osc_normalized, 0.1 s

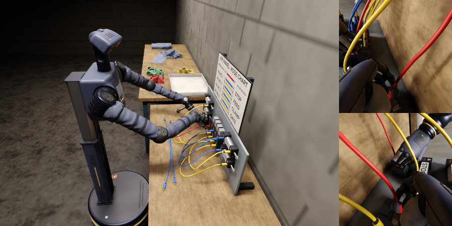R 688 59 126, 69 -7 -72, -1 99 -10, 0, tips 19 38 104, 19 54 106, 7 44 67, -9 40 59, -21 39 53. L 688 221 54, 69 1 -72, -1 100 0, 0, tips 19 -39 103, 19 -55 106, 7 -44 66, -9 -40 58, -21 -40 53. Base. Camera 320 -1067 989, 7 84 -54, 100 -7 1

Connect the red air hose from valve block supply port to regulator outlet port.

[-0.013, 0.007, -0.003, 0.000, 0.000, 0.000, 1.00, 0.001, -0.010, 0.009, -0.002, 0.011, 0.016, 0.000, 0.000, 0.000, 0.000, 0.000, 0.000, 0.000, 0.000, 0.000, -0.016, -0.003, -0.008, 0.000, 0.000, 0.000, 1.00, -0.007, 0.009, 0.008, -0.008, -0.009, 0.011, 0.000, 0.000, 0.000, 0.000, 0.000, 0.000, 0.000, 0.000, 0.000, 0.000, 0.000, 0.000]
